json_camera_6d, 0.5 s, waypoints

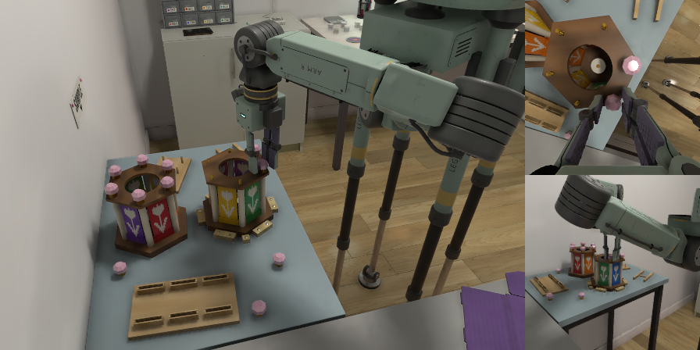R -2 -29 822, 1 81 59, 79 -37 49, 31. Base. Camera 617, -1 -81 -59
{"arm": {"position": [-0.002, -0.029, 0.822], "rotation": [-0.611, -0.465, 0.641, 0.792, -0.367, 0.489], "gripper": 0.031}, "base": [0.000, 0.000, 0.000]}

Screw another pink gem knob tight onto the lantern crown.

{"arm": {"position": [-0.002, -0.029, 0.822], "rotation": [-0.955, 0.180, -0.235, -0.296, -0.562, 0.772], "gripper": 0.031}, "base": [0.000, 0.000, 0.000]}
